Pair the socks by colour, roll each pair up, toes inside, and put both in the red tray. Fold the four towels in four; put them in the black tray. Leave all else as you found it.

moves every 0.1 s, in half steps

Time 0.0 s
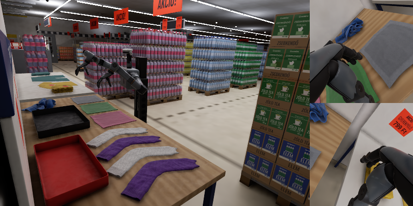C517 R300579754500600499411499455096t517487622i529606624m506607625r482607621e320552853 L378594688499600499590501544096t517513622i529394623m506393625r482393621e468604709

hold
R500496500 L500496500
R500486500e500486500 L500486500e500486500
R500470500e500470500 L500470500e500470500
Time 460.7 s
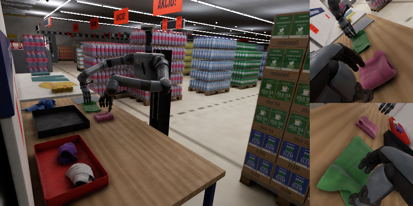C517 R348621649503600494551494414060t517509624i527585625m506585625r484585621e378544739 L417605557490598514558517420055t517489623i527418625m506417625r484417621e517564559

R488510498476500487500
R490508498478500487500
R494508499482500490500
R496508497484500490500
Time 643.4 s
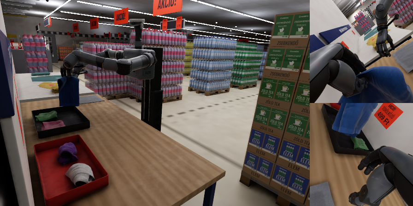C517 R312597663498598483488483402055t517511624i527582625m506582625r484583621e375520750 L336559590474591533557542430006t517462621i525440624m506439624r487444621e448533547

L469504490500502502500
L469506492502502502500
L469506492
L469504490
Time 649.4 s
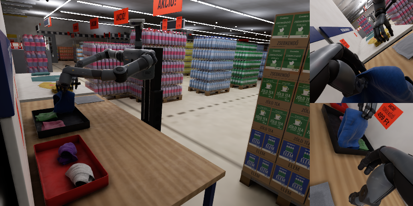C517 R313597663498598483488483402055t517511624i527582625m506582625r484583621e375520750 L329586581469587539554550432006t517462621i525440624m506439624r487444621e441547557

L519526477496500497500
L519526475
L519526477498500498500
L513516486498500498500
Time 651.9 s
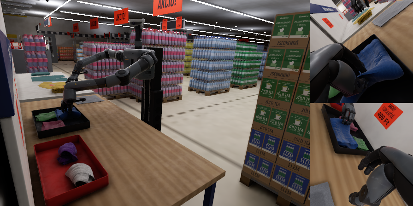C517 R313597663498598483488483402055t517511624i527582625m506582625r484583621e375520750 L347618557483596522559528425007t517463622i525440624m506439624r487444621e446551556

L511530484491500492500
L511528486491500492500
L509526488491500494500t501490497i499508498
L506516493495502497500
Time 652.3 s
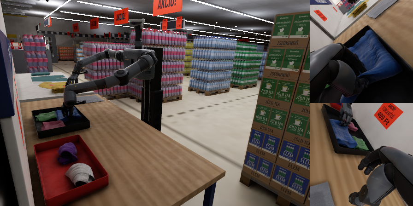C517 R312597663498598483488483402055t517511624i527582625m506582625r484583621e375520750 L350624554488598516561520423007t517463622i525441624m506440624r487444621e444552558

Lr500501500
L500500498498500500500i499508498
Lt501489496m500503499
Lr500501500
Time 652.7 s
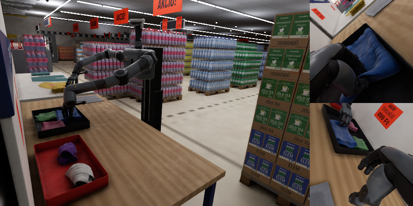C517 R313597663498598483488483402055t517511624i527582625m506582625r484583621e375520750 L350625553488598514560519423007t517464622i525442624m506440623r487444621e443552558

Lt501488496
L500500502
L497502504r500501500
L494504507498500498500i499508497m500503499
L494504509496500497500
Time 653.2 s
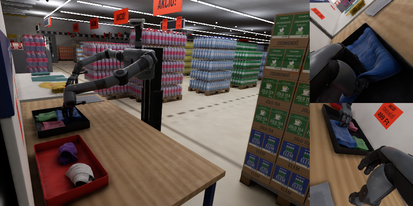C517 R313597663498598483488483402055t517511624i527582625m506582625r484583621e375520750 L349625554489598514561518423006t517464622i525442624m506440623r487445621e442551559

L494504509495500497500
L494506509495500497500
L494506509496500497500
L497504505
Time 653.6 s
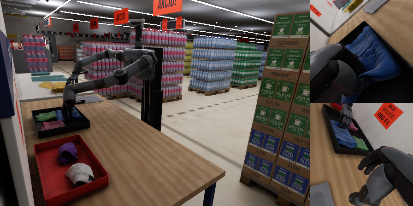C517 R313597663498598483488483402055t517511624i527582625m506582625r484583621e375520750 L348626556491599511561514422006t517464622i524442624m506441623r487445621e441551560

L498502502
hold
hold
hold
hold
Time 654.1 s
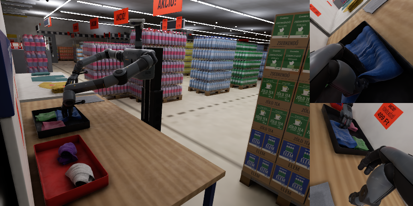C517 R313597663498598483488483402055t517511624i527582625m506582625r484583621e375520750 L348626556491599511561514422006t517464622i524442624m506441623r487446621e441551560

L502502498504500503500
L502502498509500506500t501489497i499507498
L503502496509500506500t501490497i500506498m500502500
L505502497509500506500t501491498
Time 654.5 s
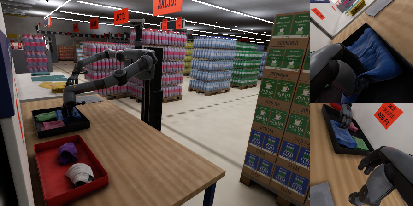C517 R313597663498598483488483402055t517511624i527582625m506582625r484583621e375520750 L348626556487598516561520423006t517464623i525442624m506440624r487445621e441552561

L505502497507500506500t500495499i500504499m500501500r500498500
L503502496505500505500t500501500i500499500m500498500r499494500
L503500496504500503500t500506500i501495500m500495500r499491500
L503498496t500505501i500496500m500498501r499494500
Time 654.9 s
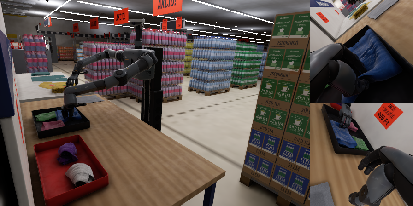C517 R313597663498598483488483402055t517511624i527582625m506582625r484583621e375520750 L349626555485597519560525424013t517468623i525439624m506437624r486439621e441552561

L503498496t500509501i501491500m500493501r499492500
L503498496t500504500i501495500m500496500r500496500
L503498496498500500500t500507500i501493500m500490500r499492500
L503496495496500497500t500501500i500499500m500497500r500498500
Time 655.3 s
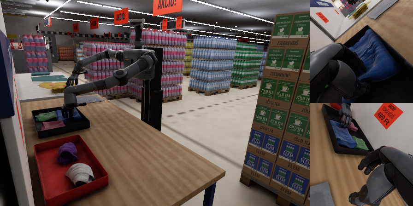C517 R313597663498598483488483402055t517511624i527582625m506582625r484583621e375520750 L349626554485597519560524424027t517475624i526431625m506430625r486432621e442553560

L505496495496500497500t500506500i500495500m500494500r499494500
L505496495496500497500t500502500i500498500m500499500r500498500
L505496495496500497500t500508500i501493500m500494500r499492500
L503494495t500502500i500498500m500499500r500498500
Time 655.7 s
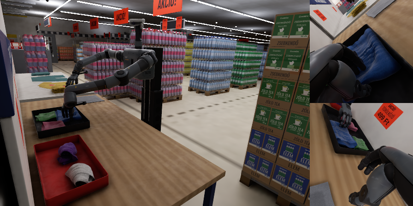C517 R313597663498598483488483402055t517511624i527582625m506582625r484583621e375520750 L350625553487598516561520423037t517480624i526427625m506426625r485426621e444552558

L505490495t500506500i500495500m500496500r500495500
L505484495502500500500t500502500i500499500m500499500r500499500
L506476493504500503500t500504500i500497500m500497500r500497500
L506468493505500503500t500502500e517488479
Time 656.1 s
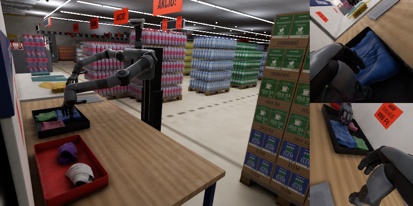C517 R313597663498598483488483402055t517511624i527582625m506582625r484583621e375520750 L351620552486597518560523423043t517483624i526424625m506424625r485423621e446552555

L506460493507500506500t500502500i500498500m500498500r500498500
L506454491507500506500i500498500m500498500r500498500
L508452491509500506500t500501500
L506452493509500506500
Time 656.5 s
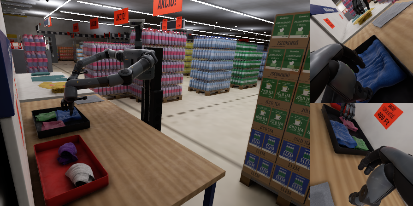C517 R313597663498598483488483402055t517511624i527582625m506582625r484583621e375520750 L353610550482596523559529425046t517484624i526422625m506421625r485421621e451549550

L503470495505500505500
L502490498
hold
hold
B499500500
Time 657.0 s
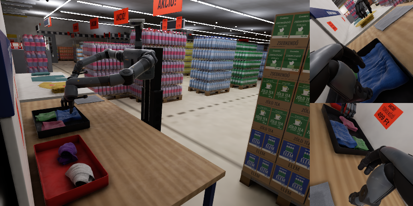C517 R313597663498598483488483402055t517511624i527582625m506582625r484583621e375520750 L353608550480595524559531425047t517485624i526422625m506421625r485421621e454549549

B491500500
B476500500
L503496505500500500500 B461500500
L511490508 B453500500
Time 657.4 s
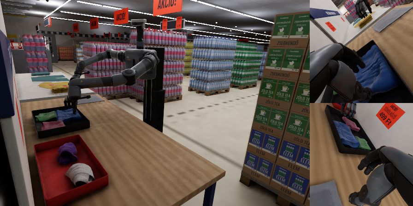C517 R319598668499599483488483402055t517511624i527582625m506582625r484583621e382520755 L359609554481595525559531425047t517485624i526422625m506421625r485421621e461549555

B452500500
B459500500
B473500500
B489500500
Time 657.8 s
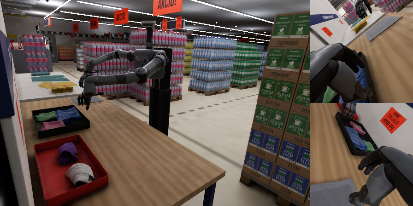C517 R335596681497598482488482402055t517511624i527582625m506582625r484583621e396520766 L375607567480595524559531425047t517485624i526422625m506421625r485421621e475549565

hold
hold
L500498500
hold
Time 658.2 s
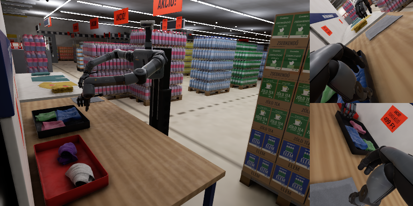C517 R334598679498599483488483402055t517511624i527582625m506582625r484583621e396520766 L374608566481595525559531425047t517485624i526422625m506421625r485421621e475549565

hold
hold
hold
hold
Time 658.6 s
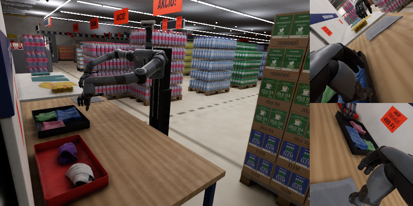C517 R334597680498598483488483402055t517511624i527582625m506582625r484583621e396520766 L374608566481595525559531425047t517485624i526422625m506421625r485421621e475549566

hold
R504514499502502500500t500498500i500503500m500503500r500502500 L522496494498492500500
R507532497 L543496489496484497500
R509536496504504501500t500495500i500505500m500505500r500505500 L554500487498480498500
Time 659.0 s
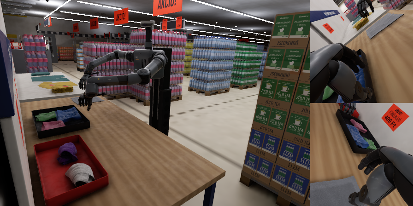C517 R335601680498599484487484402058t517510624i527584625m506584625r484584621e396522766 L379607565480596522563529428047t517485624i526422625m506421625r485421621e483549562

R507534497504506501500t500497500i500502500m500502500r500502500 L551498488498478498500
R507534497504508499500t500495500i500504500m500505500r500505500 L551498490496478497500
R506534499504508499500t500497500i500502500m500503500r500502500 L551498492496480497500
R506530499502508500500t500494500i501505500m500506500r499506500 L550500494499478496500
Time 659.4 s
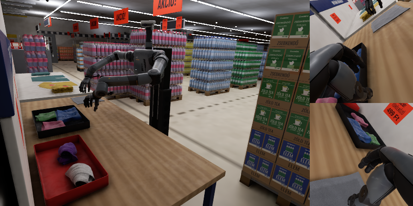C517 R336609679498599487482487403067t517505624i527588625m506589625r484588621e395525766 L390607562479596516575526439047t517485624i526422625m506421625r485421621e501548556

R509528498502510500500t500497500i500502500m500502500r500503500 L550500494499478496500i500501500m500501500r500501500e564470485
R509526498504512499500t500494500i501506500m500505500r499506500 L551500492497478495500
R507524497504512499500t500497500i500503500m500503500r500503500 L551500492497476495500
R506522499504514501500t500495500i501506500m500506500r500505500 L552502496497476495500
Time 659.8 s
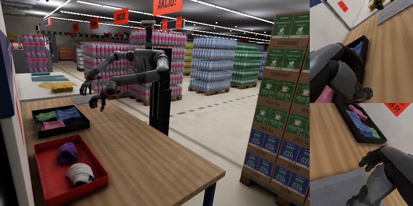C517 R337614678498599490473490404077t517499624i528593625m506593625r483594621e395526765 L401607561480597511586523453046t517485624i526422625m506422625r485422621e515541553

R509520498504516501500i500503500m500503500 L553504499497476495500
R511518498504518499500t500495500i501505500m500505500r500505500 L555508499497474493500
R511516496504520499500t500497500 L555510499497472493500
R511516496504524499500t500495500i500505500m500505500r500505500 L557514502500472492500
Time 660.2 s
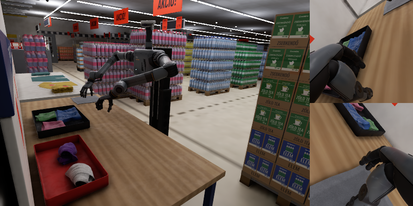C517 R339619678497600494461493408088t516494624i528599625m506598625r483599621e395527766 L413609560483598504594518471046t517485624i526422625m506422625r485422621e526533553

R511516496502526498500i500503500 L556516503500472492500
R511514496502526498500t500496499i500504500m500505500r500505500 L553518503500472492500
R509512498502524498500i500501500m500503500r500503500 L548518504499472494500
R504512499502524500500t501496499i500504499m500505500r500505500e519542506 L546518505499472494500
